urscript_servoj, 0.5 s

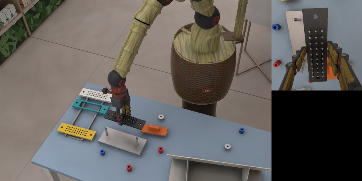R joints 50 25 36 81 0 38 -115, 422 -459 139, -1 0 -100, -91 42 1, 55. Torso joints 409. Base. Camera 1523 -297 1489, -69 -5 -72, 1 100 -8
servoj([0.8642, 0.4358, 0.6202, 1.4149, -0.0077, 0.6716, -1.9991])
rq_move(148)
set_torso([0.409])
set_base([0.000, 0.000, 0.0000])

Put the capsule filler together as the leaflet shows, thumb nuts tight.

servoj([0.8369, 0.5202, 0.5817, 1.3207, -0.0070, 0.7205, -1.9724])
rq_move(160)
